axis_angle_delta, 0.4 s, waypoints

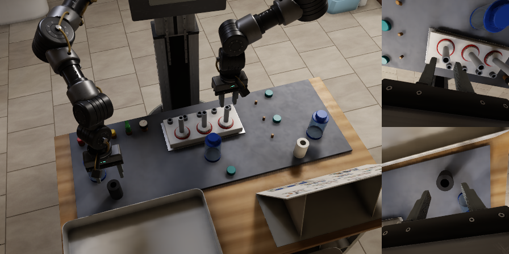R 670 -315 130, 11 1 -99, 10 -99 0, 63. L 470 114 170, 0 0 -100, 10 -99 0, 35. Base. Camera 1305 -131 1200, -59 8 -81, 16 99 -3

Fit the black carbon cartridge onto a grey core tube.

right position: 0.7 0.1 -2.0; rotation: 0.04 -1.00 0.01 1.9
left position: 3.2 7.2 2.2; rotation: 0.01 0.93 0.37 0.2; gripper: 6.5
